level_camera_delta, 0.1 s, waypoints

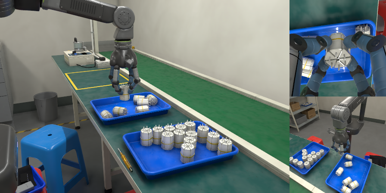R -74 290 863, 0 100 0, -88 0 48, 32, tips 0 -23 146, 22 0 146, 1 25 146, -24 0 146. Camera 427, 0 35 94, 100 0 0

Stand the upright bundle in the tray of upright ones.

R518502453499500501485t500513494i482499492m497481491r518500492
